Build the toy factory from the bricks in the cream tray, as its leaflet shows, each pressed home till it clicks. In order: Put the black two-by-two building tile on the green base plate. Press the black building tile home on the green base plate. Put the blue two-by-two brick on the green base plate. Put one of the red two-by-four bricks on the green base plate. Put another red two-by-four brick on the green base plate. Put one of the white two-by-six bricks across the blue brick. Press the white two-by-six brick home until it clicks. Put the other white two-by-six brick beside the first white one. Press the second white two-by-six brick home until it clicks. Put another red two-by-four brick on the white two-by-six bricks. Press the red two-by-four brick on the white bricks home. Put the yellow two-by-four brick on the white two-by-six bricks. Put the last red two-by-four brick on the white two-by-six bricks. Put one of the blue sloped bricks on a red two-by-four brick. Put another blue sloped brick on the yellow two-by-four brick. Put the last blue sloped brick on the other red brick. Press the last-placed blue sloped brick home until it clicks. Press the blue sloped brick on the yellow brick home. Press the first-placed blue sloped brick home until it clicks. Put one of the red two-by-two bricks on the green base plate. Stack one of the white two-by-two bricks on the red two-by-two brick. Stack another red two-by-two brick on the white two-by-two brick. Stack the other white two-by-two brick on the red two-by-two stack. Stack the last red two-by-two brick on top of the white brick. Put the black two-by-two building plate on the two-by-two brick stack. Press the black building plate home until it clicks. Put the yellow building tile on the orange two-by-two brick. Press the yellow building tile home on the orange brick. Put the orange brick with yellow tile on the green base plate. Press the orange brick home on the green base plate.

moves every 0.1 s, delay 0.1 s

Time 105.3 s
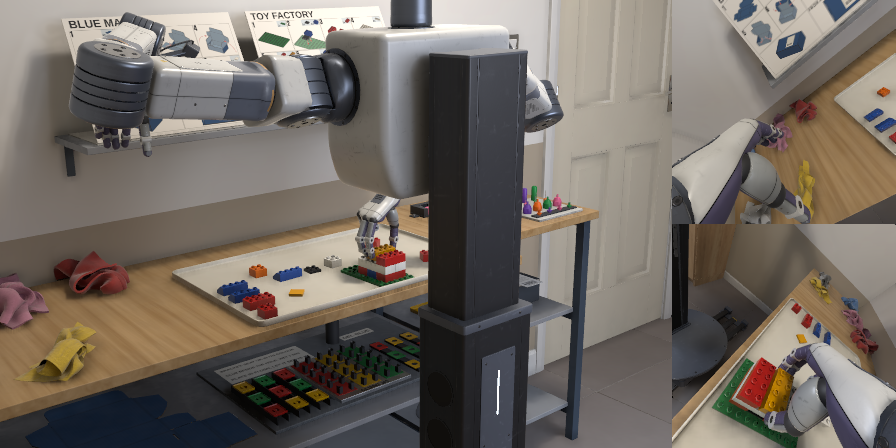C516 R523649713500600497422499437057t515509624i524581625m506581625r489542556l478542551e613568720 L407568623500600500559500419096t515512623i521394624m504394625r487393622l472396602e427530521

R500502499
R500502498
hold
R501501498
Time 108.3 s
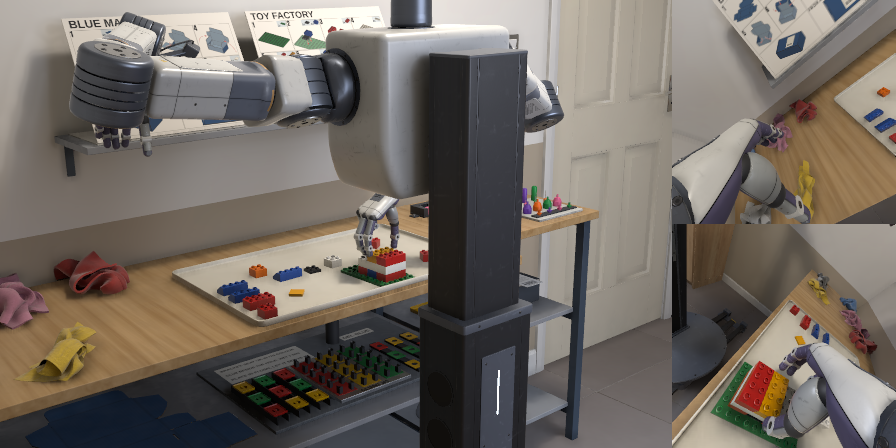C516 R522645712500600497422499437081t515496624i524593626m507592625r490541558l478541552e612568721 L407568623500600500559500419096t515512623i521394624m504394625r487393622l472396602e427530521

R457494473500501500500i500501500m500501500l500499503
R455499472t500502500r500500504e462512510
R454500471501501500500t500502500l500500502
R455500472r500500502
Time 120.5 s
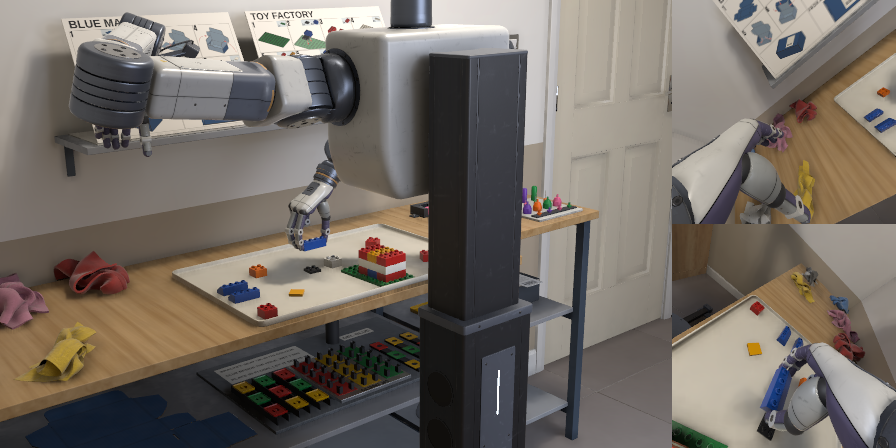C516 R489641714499600501422500437057t515510625i523583626m506582625r490540559l479540554e585574727 L407568623500600500559500419096t515512623i521394624m504394625r487393622l472396602e428530521

R555498491
R555500491
R554501492r499501498l500501499
R553501492e545481488
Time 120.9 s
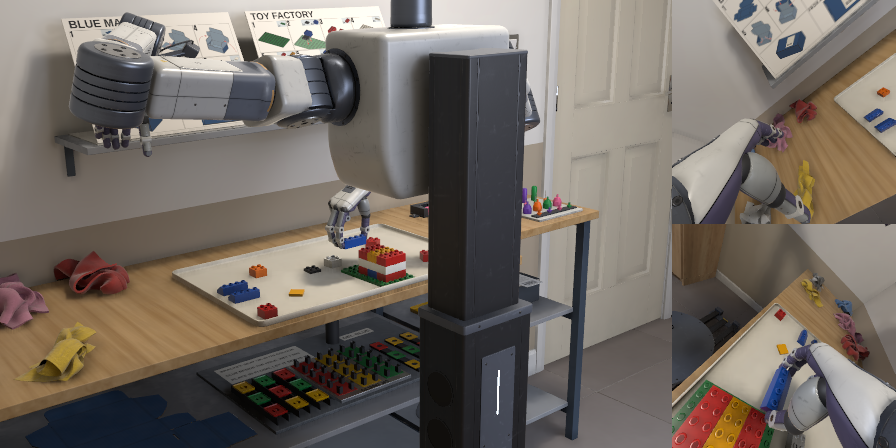C516 R513641710499600500422500437057t515510625i523583626m506582625r490542557l479540552e607569723 L407568623500600500559500419096t515512623i521394624m504394625r487393622l472396602e428530521

R545501493
R536503495
R522507497
R512509498500499499500
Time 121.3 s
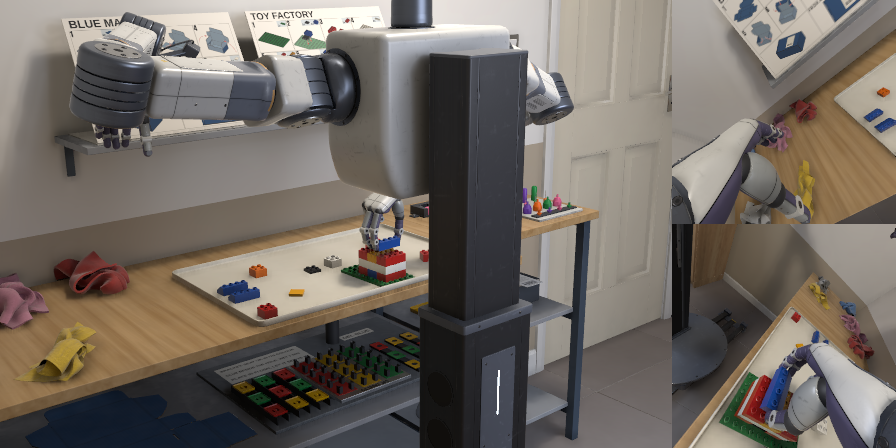C516 R528642707499600500422500437057t515510625i523583626m506582625r490542556l478541552e620563718 L408568623500600500559500419096t515512623i521394624m504394625r487393622l472396602e427530521

R504507500
hold
R500500500
hold
hold
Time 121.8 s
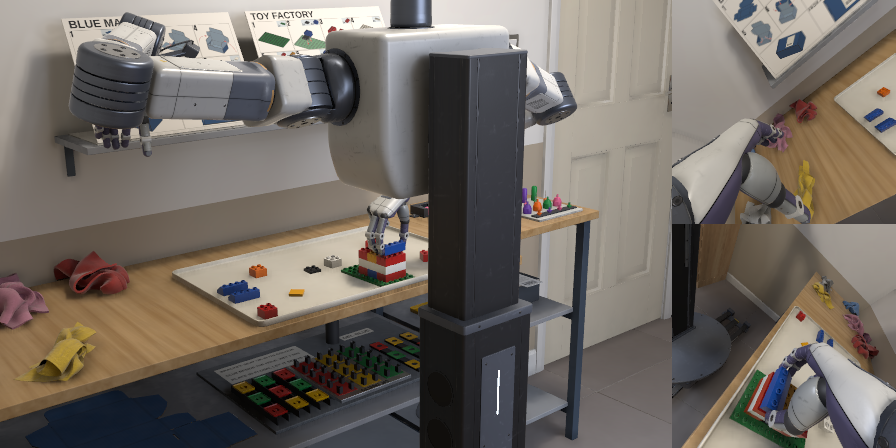C516 R529644707500600500423500437057t515510625i523583626m506582625r490542556l478541552e620564718 L407568623500600500559500419096t515512623i521394624m504394625r487393622l472396602e427530521

R500502500501499502500
R500505501501498503500
R500504500
R500502499500499501500
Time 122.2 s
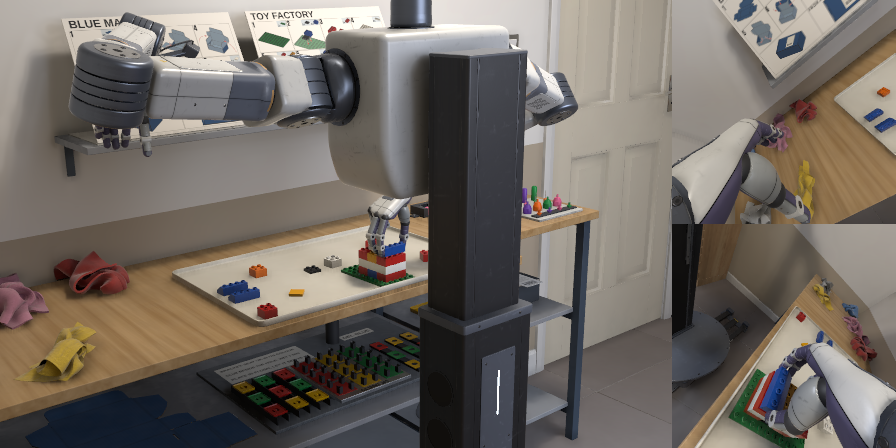C516 R529645707498600501424499435057t515510625i523582625m506582625r490542556l478541552e621564718 L407568623500600500559500419096t515512623i521394624m504394625r487393622l472396602e427530521

hold
R501502498
R501502499
R502502500
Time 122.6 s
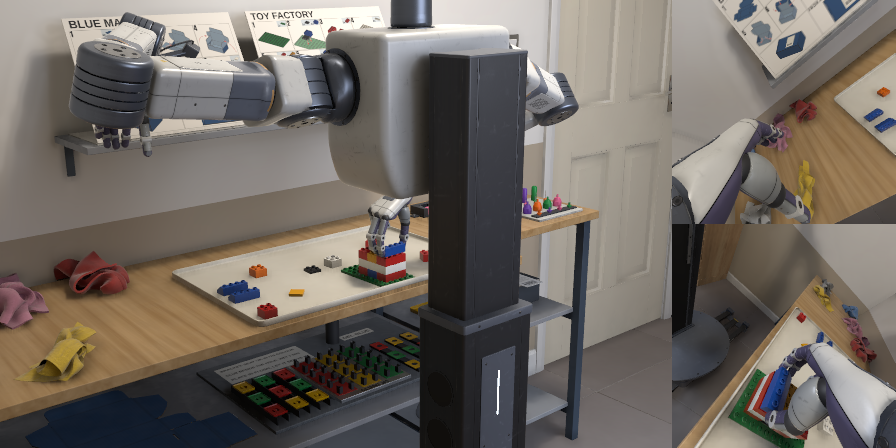C516 R529645707497600502424499435057t514510625i523582625m506582625r490542556l478541552e621564717 L407568623500600500559500419096t515512623i521394624m504394625r487393622l472396602e427530521

hold
R500502501
hold
R500503500
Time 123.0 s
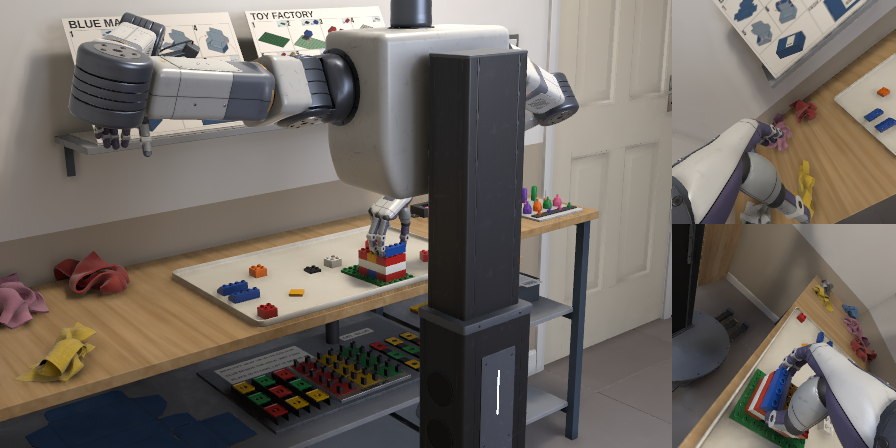C516 R529645707497600501424499435057t515510625i523582625m506582625r490542556l478541552e621564717 L407568623500600500559500419096t515512623i521394624m504394625r487393622l472396602e427530521

R500507500
R500511500
R500513500
R500514500
R501513500
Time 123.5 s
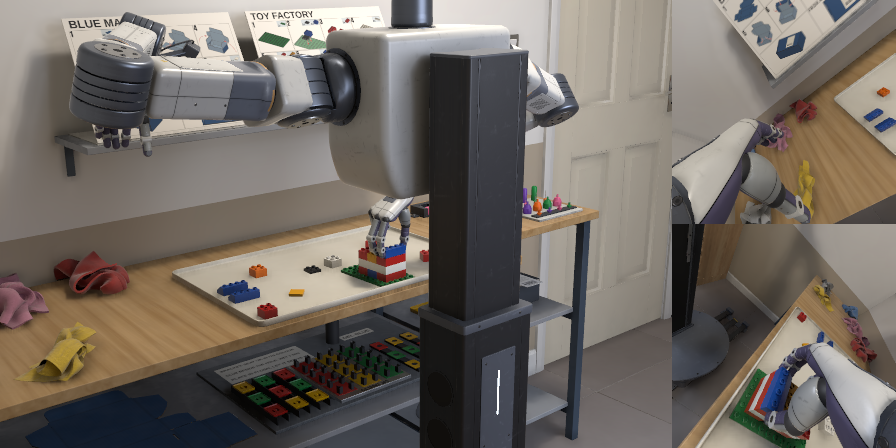C516 R529646707497600502424498435057t515509624i523581625m506581625r490542556l478541552e620565717 L408568623500600500559500419096t515512623i521394624m504394625r487393622l472396602e427530521

R501512501
R501507501
R501502501
R501502501
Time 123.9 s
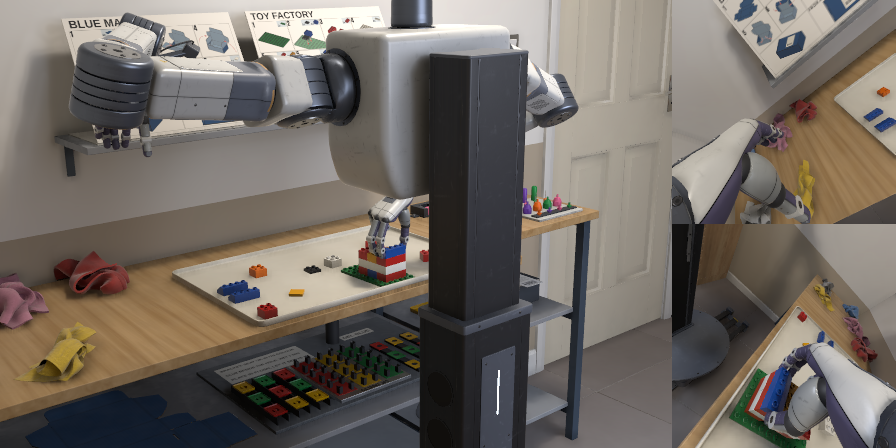C516 R529646707497600502424499435057t515509624i523581625m506581625r490542556l478541552e620565717 L407568623500600500559500419096t515512623i521394624m504394625r487393622l472396602e427530521

R501502500
R501502500
hold
Rt502534494i499484498m500484496r500501500l500501499
Rt501512499i500495499m500494499l500501500
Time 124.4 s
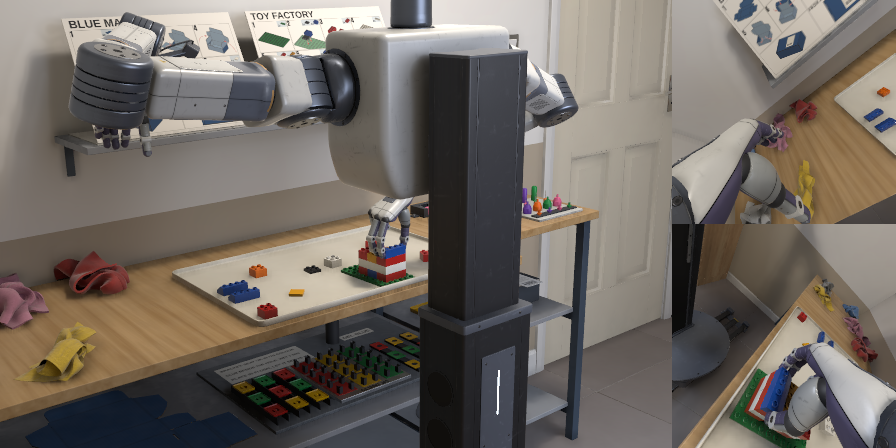C516 R529646707497600501424499435058t515509624i523582625m506581625r490542556l478542551e621565717 L407568623500600500559500419096t515512623i521394624m504394625r487393622l472396602e427530521

R501501500t500499500i500501500m500501500r500499500l500500501
R501500500t500497500i500503500m500503500r500499500l500499501
R500498500t500495500i500504500m500504500
R499489500t500486499i500514500m500515500r500499502l500500502
R494480500t500490500i500512500m500513500r500499506l501498505
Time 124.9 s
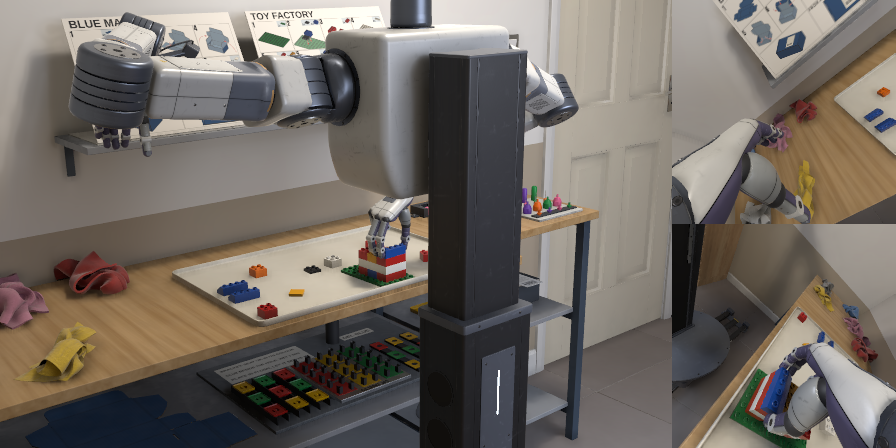C516 R529645707497600501424499435067t515504624i523586625m506586625r490541557l478541552e621564717 L407568623500600500559500419096t515512623i521394624m504394625r487393622l472396602e427530521

R476481497t500495500i500507500m500507500l501499504
R458488494500501500500t500501500
R448495493r500500502l500500502e457515517
R446498493500502499500t500501500r500500502
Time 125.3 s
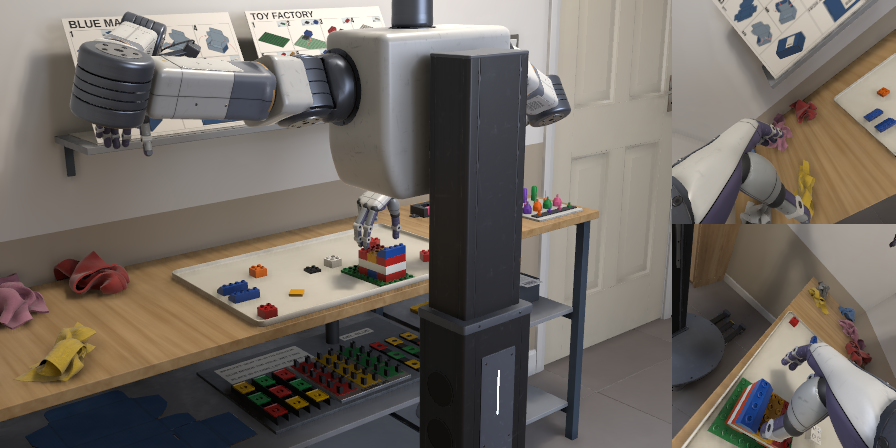C516 R517639705497600501424498436084t515497624i523596625m506596625r490540562l478540556e610567722 L408568623500600500559500419096t515512623i521394624m504394625r487393622l472396602e427530521

R446499492r500500502
R447499491500501500500r500500502l501500501
R447499492500501500500r500500502l501500501
R447500493500502500500
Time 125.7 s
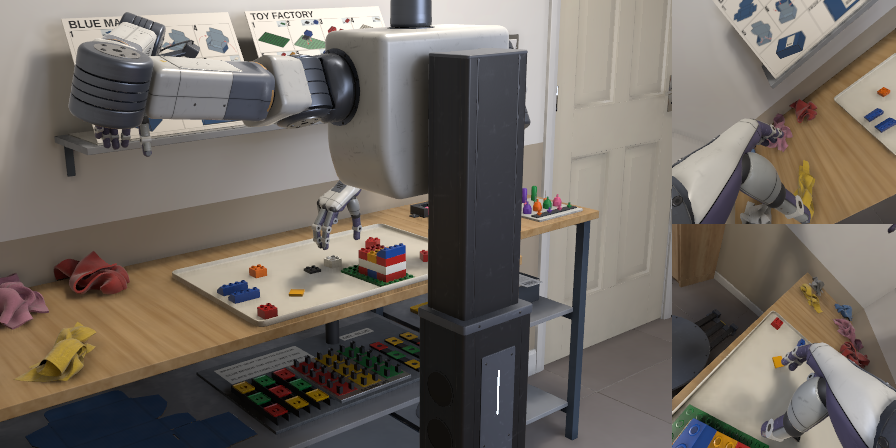C516 R494638702498600501423499437084t514497624i523596625m506596625r490540565l478539558e588574727 L407568623500600500559500419096t515512623i521394624m504394625r487393622l472396602e427530521

R447500492500502500500l500500501e449507501
R447500492500502500500e448505498
R447501492e449505494
R448503492500501500500e449505490
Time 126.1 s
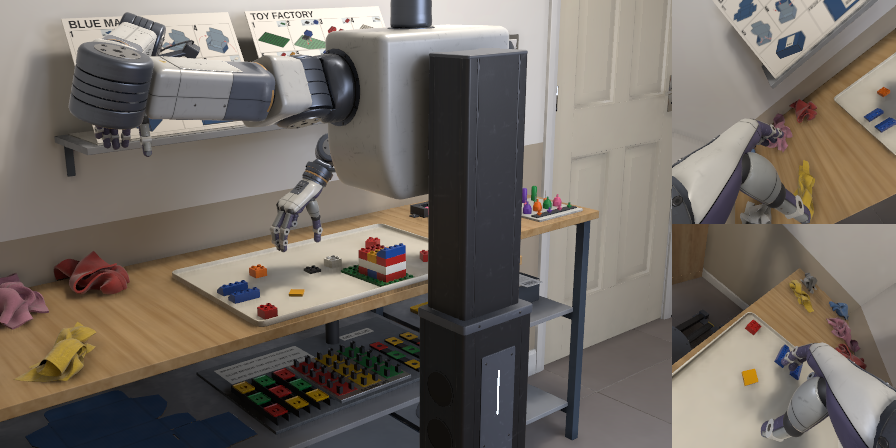C516 R472638699499600500421500439084t514497624i523596625m506596625r490540566l478539559e566577726 L407568623500600500559500419096t515512623i521394624m504394625r487393622l472396602e427530521

R448505492500501500500
R448509493500502500500
R451515494
R457521494
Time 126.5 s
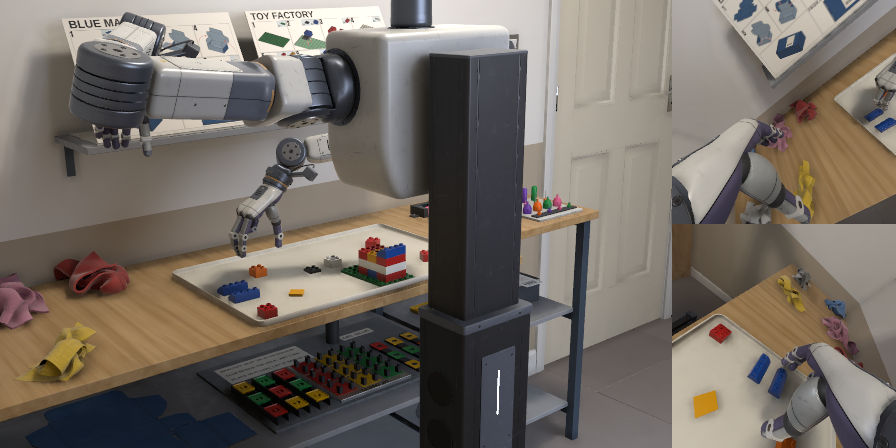C516 R449641696500600500420500441084t514497624i523596625m506596625r490540566l478539559e544580718 L407568623500600500559500419096t515512623i521394624m504394625r487393622l472396602e427530521

R469526495
R483527497500501501500
R493522500
R498515501
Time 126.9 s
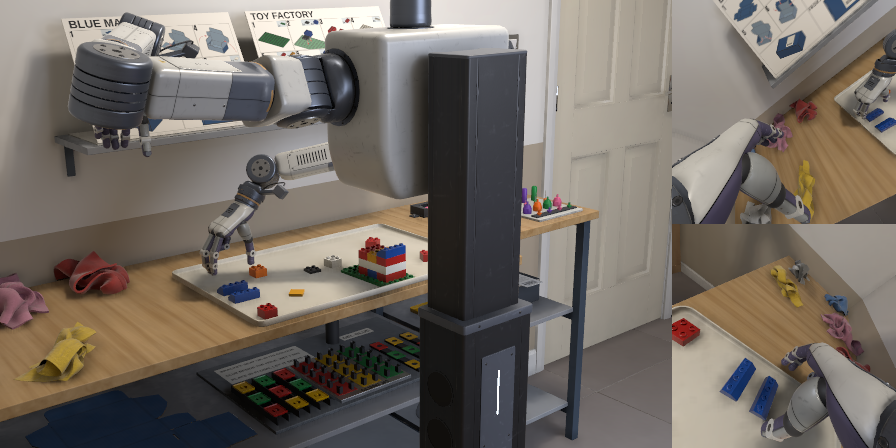C516 R438652695500600499419500441084t514497624i523596625m506596625r490540566l478539559e534584710 L407568623500600500559500419096t515512623i521394624m504394625r487393622l472396602e427530521

R500508501
hold
hold
hold
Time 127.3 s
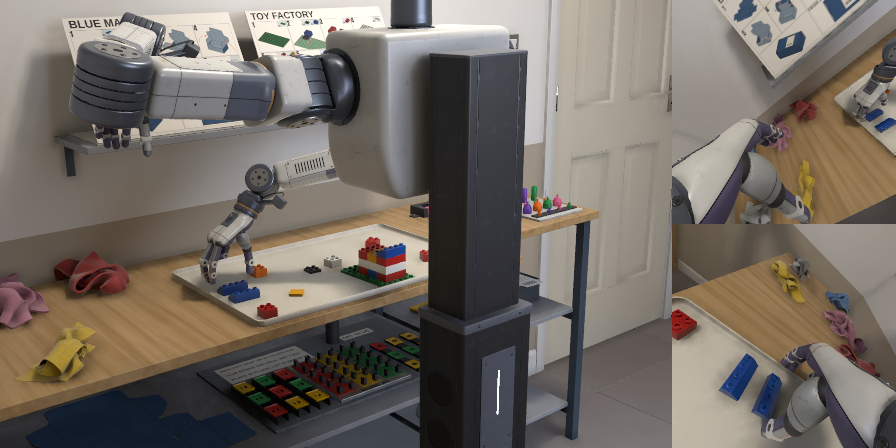C516 R437655695499600500419499441084t514497624i523596625m506596625r490540566l478539559e534585709 L407568623500600500559500419096t515512623i521394624m504394625r487393622l472396602e427530521

R501511500501500499500t501506500i500495500m500495500
R501520501
R501519500t500506500i500495500m500495500
R500510500t500506500i500495500m500495500
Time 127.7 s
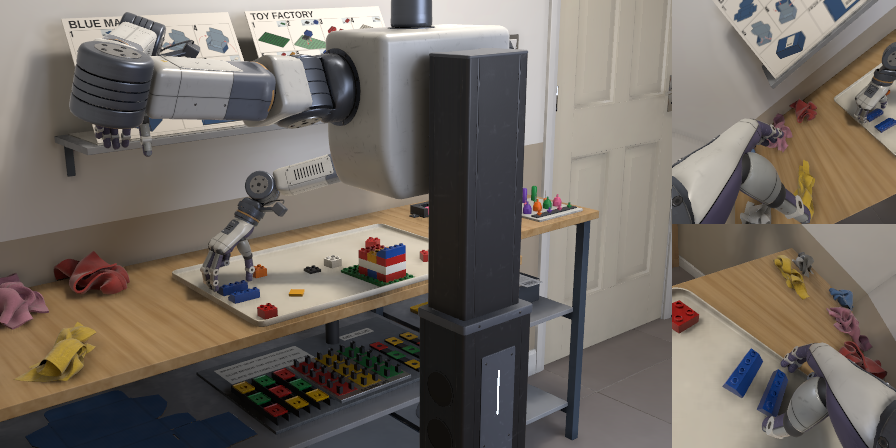C516 R438661695500600500419501441073t515503624i523591625m506591625r490540566l478539559e533588706 L407568623500600500559500419096t515512623i521394624m504394625r487393622l472396602e427530521

Rt500506500i500495500m500495500
R500501500t500506500i500495500m501495500
Rt500505500i500495500m501495500
Rt500505500i500495500m500495500
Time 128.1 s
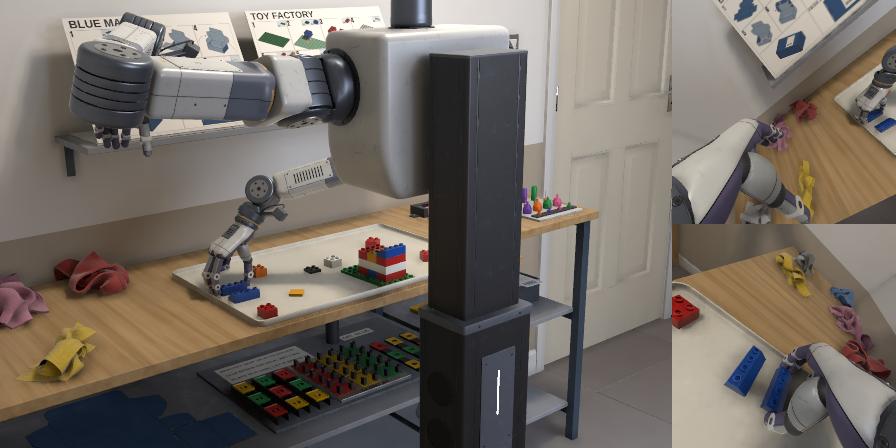C516 R438662695500600501419501441061t515509624i523585625m507585625r490540566l478539559e532588705 L407568623500600500559500419096t515512623i521394624m504394625r487393622l472396602e427530521

Rt500507500i500497500m500497499
Rt501524497i499490499m499490498r500500498l501500498
R500499500t503539491i499483498m499483496r500500497e499496503
R500496500t504542489i499480497m499480495l501500497
R501487501t504542488i499477497m500478495r500500497
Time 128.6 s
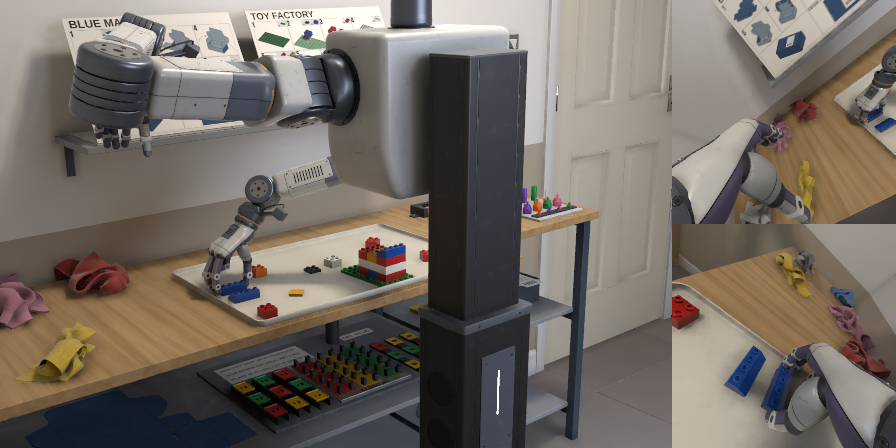C516 R438661695500600501419501441057t515512624i523584625m506584625r490540563l479540557e532587706 L407568623500600500559500419096t515512623i521394624m504394625r487393622l472396602e427530521

R504476501r500500497l501500498
R516467504l500500498
R529464507500499500500t503542488r500500497l500500498
R542469511
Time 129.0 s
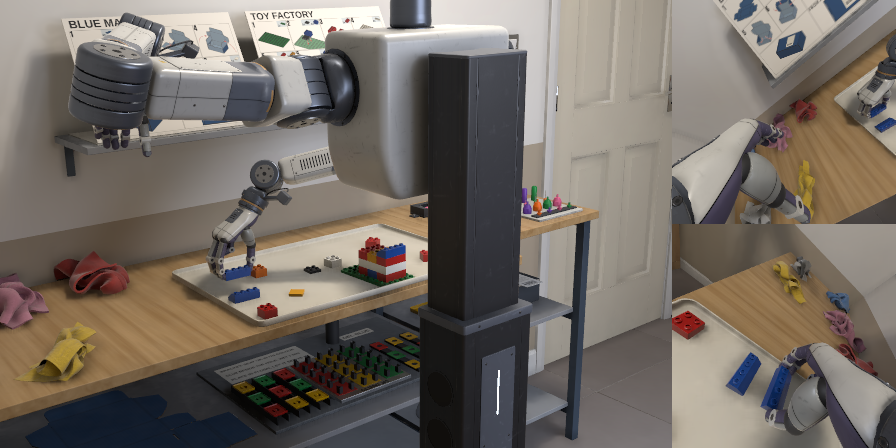C516 R444649697500600501419501441057t515512624i524584625m507584625r490540560l479540555e541582715 L407568623500600500559500419096t515512623i521394624m504394625r487393622l472396602e427530521

R549478511499499500500r500501497l500501498e549489527
R553486512499499500500e552491522
R554491512499498500500e552492517
R555496512t504542488r500501498l500501498
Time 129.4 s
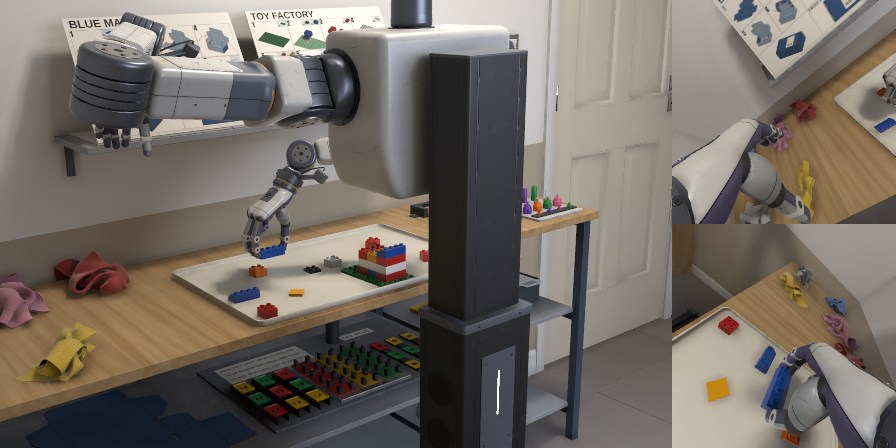C516 R466641701499600501420500440057t515512624i524584625m507584625r490541558l478541553e563578725 L407568623500600500559500419096t515512623i521394624m504394625r487393622l472396602e428530521

R555498513
R555499513500499499500
R555500513500498499500r499502499
R555500513
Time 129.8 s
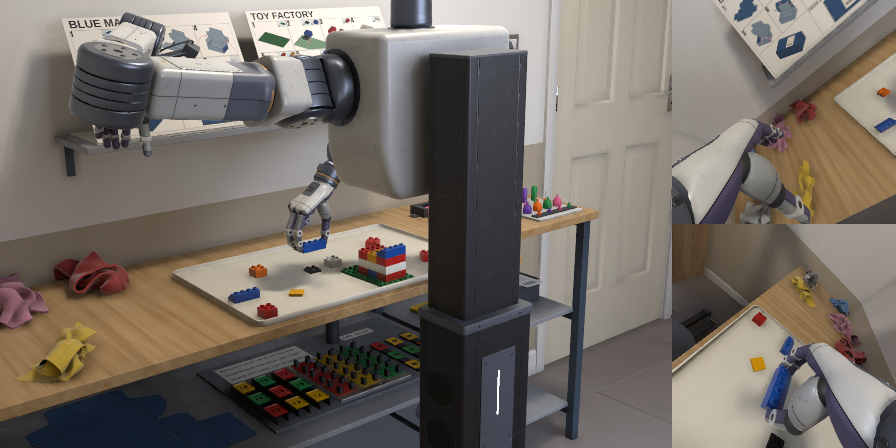C516 R489641706500600501421500438057t515512624i524584625m507584625r490542556l478541551e586575726 L407568623500600500559500419096t515512623i521394624m504394625r487393622l472396602e427530521

R555501513499499500500e550485496
R554501513499499500500
R551500512
R545502511500499499500
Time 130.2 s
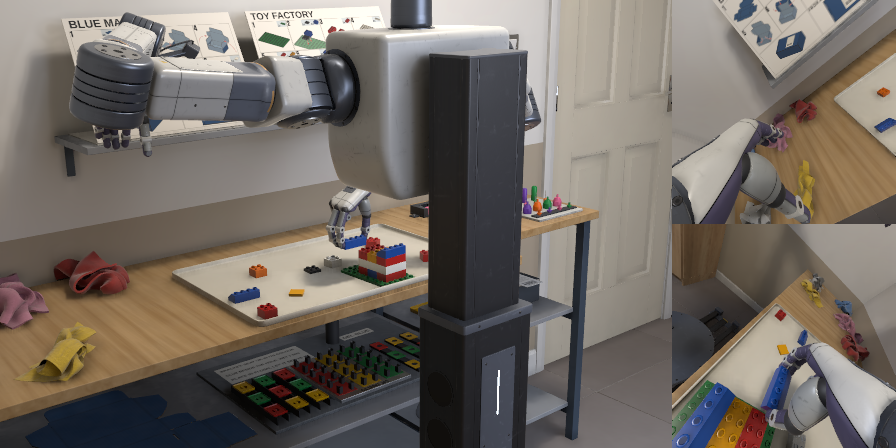C516 R513641711499600500422499437057t515512624i524584625m507584625r490543556l478541551e607569723 L407568623500600500559500419096t515512623i521394624m504394625r487393622l472396602e427530521

R535504509
R522507505
R511508502
R504506501
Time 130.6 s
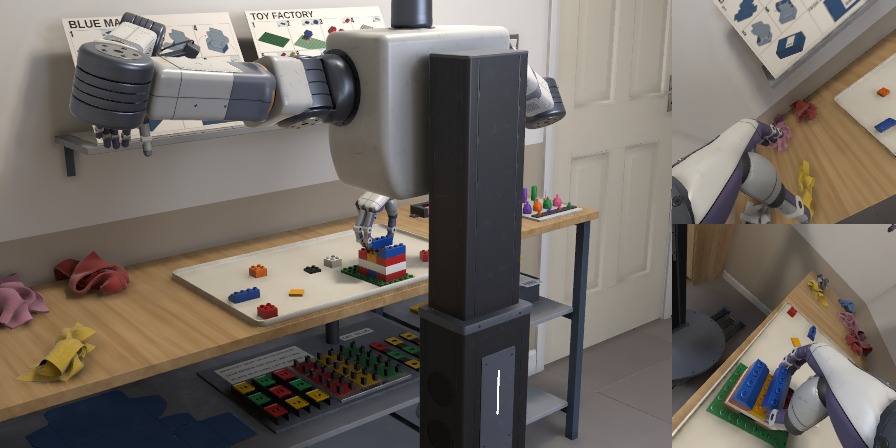C516 R523643714500600500423500437057t515512624i524584625m507584625r490543556l478541551e615567720 L407568623500600500559500419096t515512623i521394624m504394625r487393622l472396602e427530521

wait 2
R500500500
hold
R501502500499500499500
R502503500
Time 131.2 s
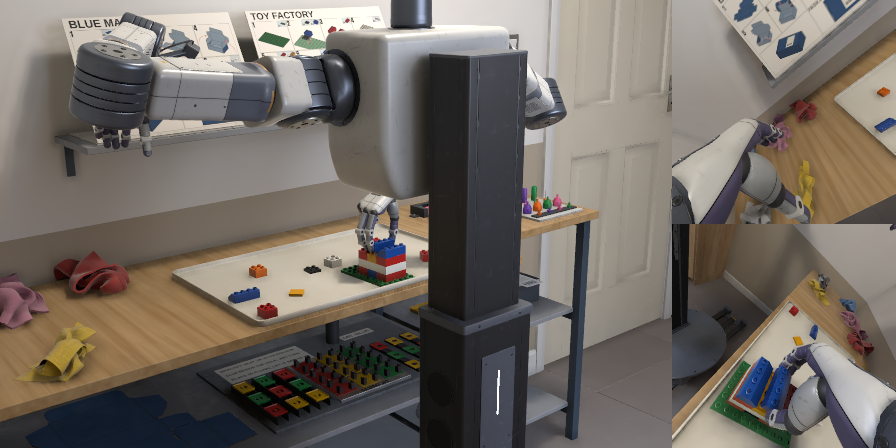C516 R524644714500600500423500437057t515512624i524584625m507584625r490543556l478541551e615567720 L407568623500600500559500419096t515512623i521394624m504394625r487393622l472396602e427530521

R502503500
R501502500t505542488
R500502499
hold
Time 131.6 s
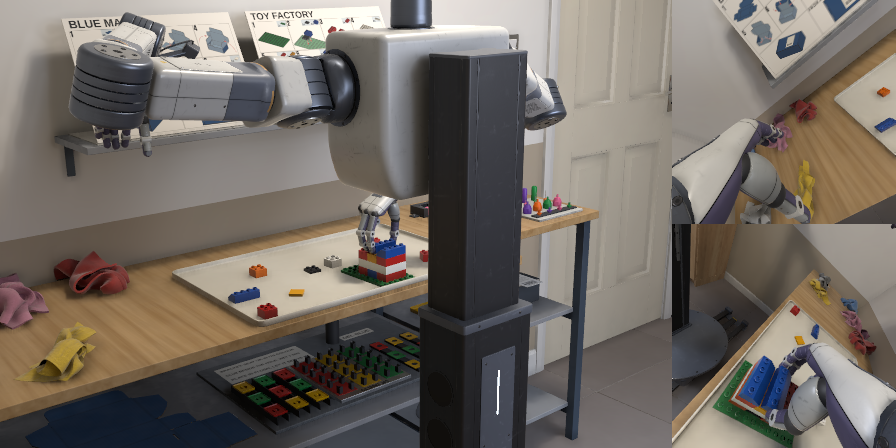C516 R524645714501600500423500437057t515512624i524584625m507584625r490543556l478541551e615567720 L407568623500600500559500419096t515512623i521394624m504394625r487393622l472396602e427530521

R501502498
R502502498
R502502499
R502502500
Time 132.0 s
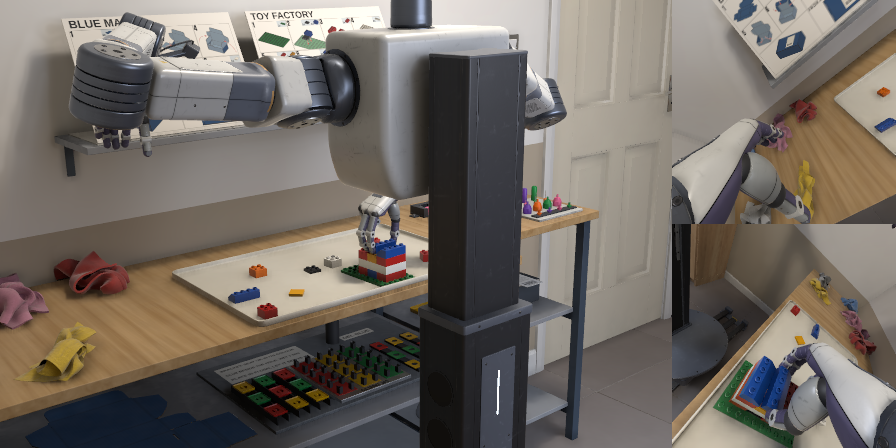C516 R525645714501600500423500437057t516512624i524584625m507584625r490543556l478541551e615567720 L407568623500600500559500419096t515512623i521394624m504394625r487393622l472396602e427530521

R501502501
R500502501
hold
R500504500
R500507500
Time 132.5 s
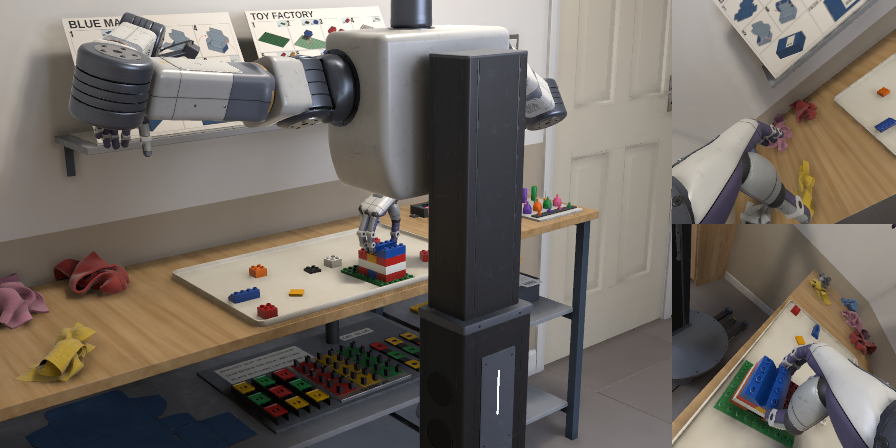C516 R525645714501600500423500437057t516512624i524584625m507584625r490543556l478541551e615567720 L407568623500600500559500419096t515512623i521394624m504394625r487393622l472396602e427530521

R501511500
R501514500
R501515500t503543488
R501513500
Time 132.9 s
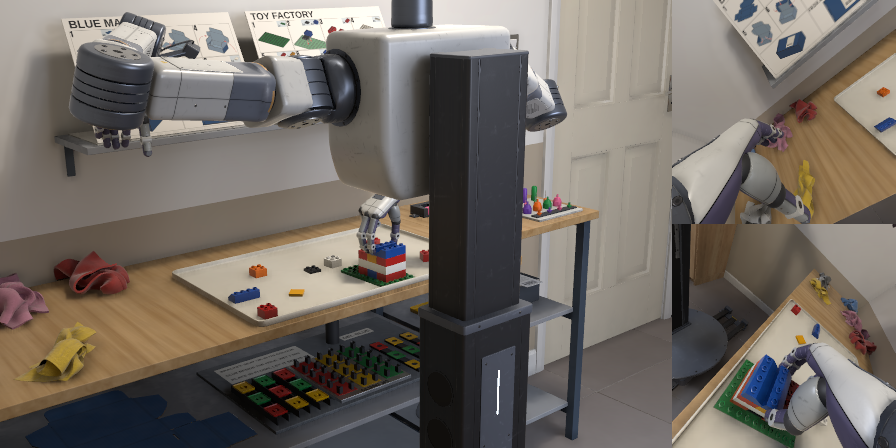C516 R524646714500600500423500437057t516512624i524584625m507584625r490543556l478541551e615568720 L408568623500600500559500419096t515512623i521394624m504394625r487393622l472396602e427530521

hold
R501507500499500499500
R501503500
R501502500
hold
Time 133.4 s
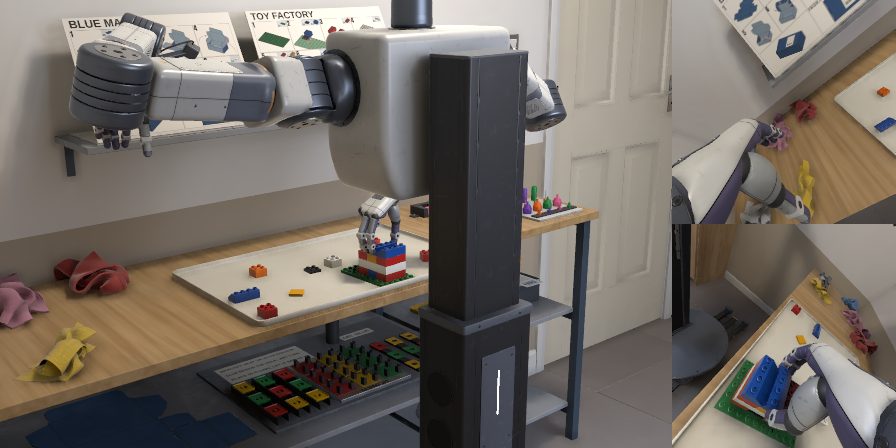C516 R524646714501600499423501437057t516512624i524584625m507584625r490543556l478541551e615568720 L407568623500600500559500419096t515512623i521394624m504394625r487393622l472396602e427530521

hold
R501502500t502533493i498483498m499484497
R500501500t501511499i499494500m500494499
Rt500499500i500501500m500501500
R500499500t500497500i501503500m500503500
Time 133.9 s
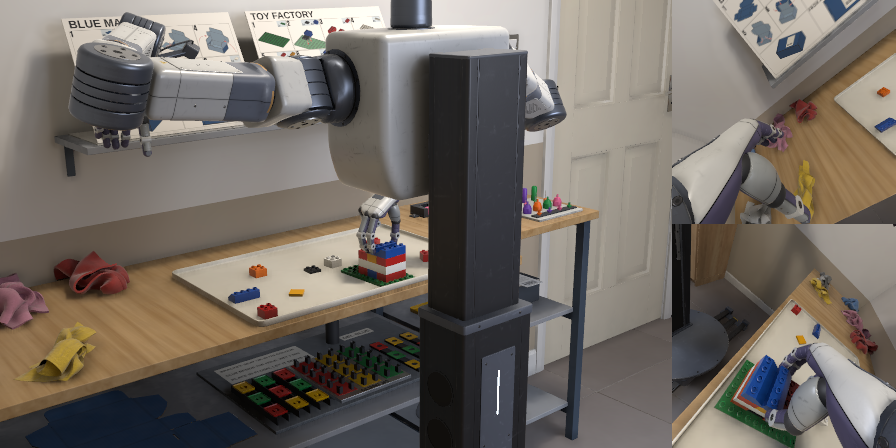C516 R525646714501600499423500437059t515511624i524584625m507585625r490543556l478541551e615568720 L407568623500600500559500419096t515512623i521394624m504394625r487393622l472396602e427530521

R499489499t500496500i500505500m500505500
R493479497t500483499i500512500m500516500r500498504l500499504
R476481491500501500500t500486499i500511500m500511500l500499503e485498508
R459489484t500493500i500505500m500504500r500498507l501498506e469507512
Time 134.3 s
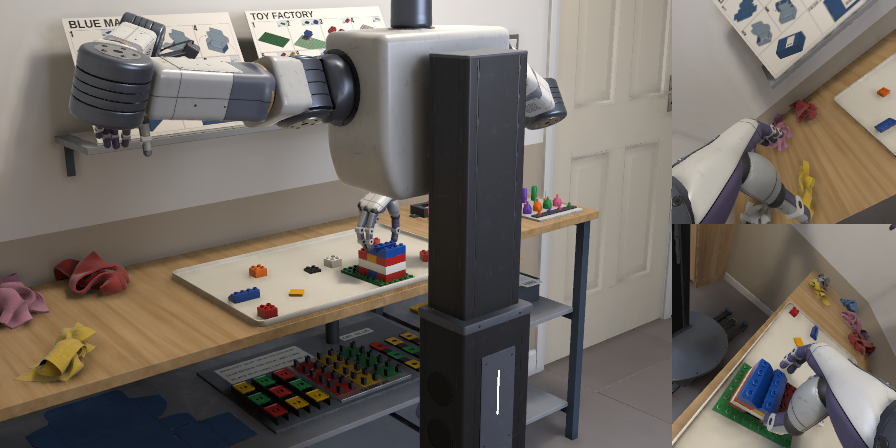C516 R522640713501600499422500437081t515499624i524594626m507596626r490542558l478541553e613566721 L408568623500600500559500419096t515512623i521394624m504394625r487393622l472396602e427530521

R450495480500501500500t500501500i500499500r500500504l501500503e459512513
R448498479r500500504l500500503
R448499479500501501500l500500502
R449500479501502501500r500500502
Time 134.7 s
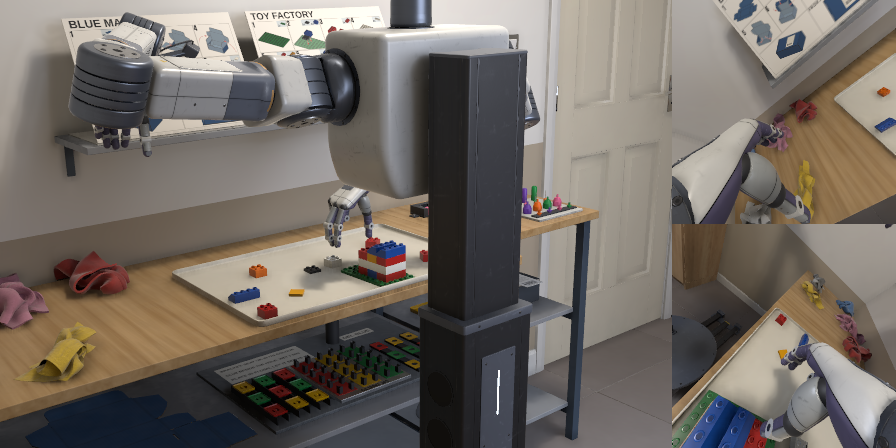C516 R501638705501600499422500438084t515497624i524596626m507597625r490541563l478540557e594572726 L407568623500600500559500419096t515512623i521394624m504394625r487393622l472396602e427530521

R449500479r500500502l501500501
R449500479l501500501
R448501479500501501500r500499501e449508497
R448502479500502501500
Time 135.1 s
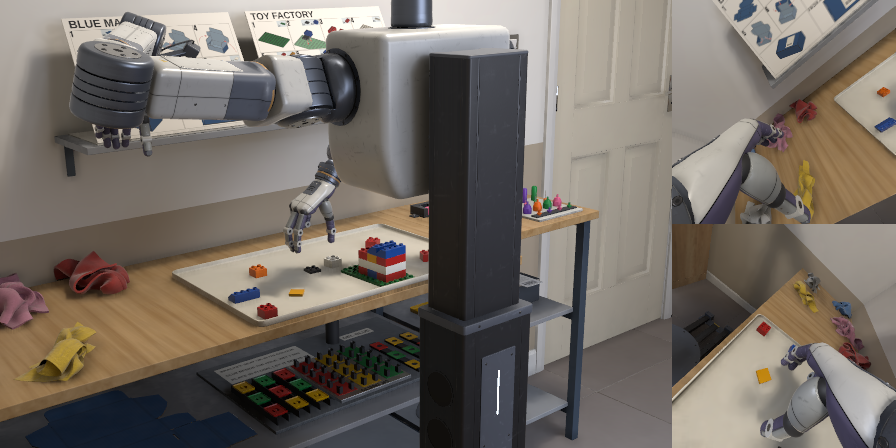C516 R479638696501600500421501439083t515497624i524595626m507596625r490541566l479540559e573577726 L407568623500600500559500419096t515512623i521394624m504394625r487393622l472396602e427530521

R449504479
R451508479500501501500
R453515481501501501500
R458521483501501501500
